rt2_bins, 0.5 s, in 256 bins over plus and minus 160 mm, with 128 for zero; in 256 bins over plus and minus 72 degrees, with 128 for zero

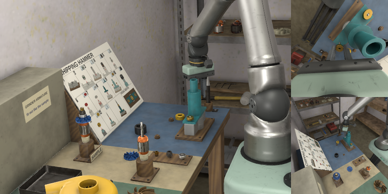R 335 -290 116, 0 0 -100, 69 72 0, 25. Camera -136 1357 757, 36 -86 -35, -93 -36 -7

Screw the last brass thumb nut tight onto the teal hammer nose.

0 128 128 119 128 128 128 255
